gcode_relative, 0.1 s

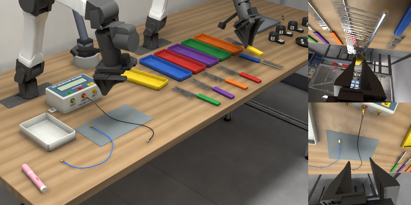R 380 -217 924, 8 21 -98, -41 90 16, 54. L 470 396 906, 61 -19 -77, 26 96 -4, 19. Camera 1352 -1031 1606, -60 63 -50, 72 70 2

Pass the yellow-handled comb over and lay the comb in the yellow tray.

T1 G91 G1 X-2.5 Y13.2 Z0.6 A1.1 B-1.6 C3.4 S50.0
T2 G91 G1 X-7.3 Y-15.9 Z1.5 A-0.3 B-0.1 C-4.1 S8.8
